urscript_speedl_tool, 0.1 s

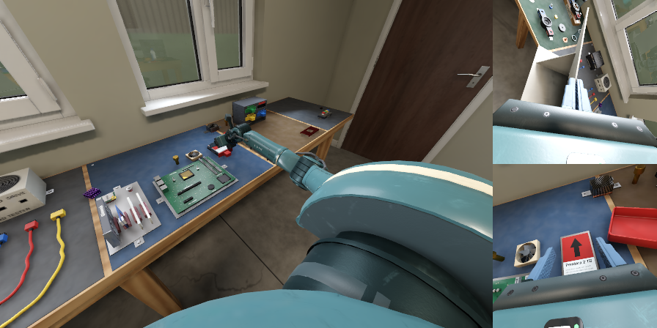R -136 417 707, -57 56 59, 72 1 69, 78. L -550 26 -289, -68 65 35, -2 -50 87, 2. Base. Head -42 38. Camera 463, 0 62 79, 100 0 0

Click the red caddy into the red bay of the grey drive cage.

speedl(in_tool([-0.002, -0.007, -0.130, 0.00, 0.00, 0.00]), a=5) # right
rq_move(153) # right
speedl(in_tool([0.000, 0.000, 0.000, 0.00, 0.00, 0.00]), a=5) # left
rq_move(254) # left
set_base([0.000, 0.000, 0.00])
set_head([0.00, 0.00])
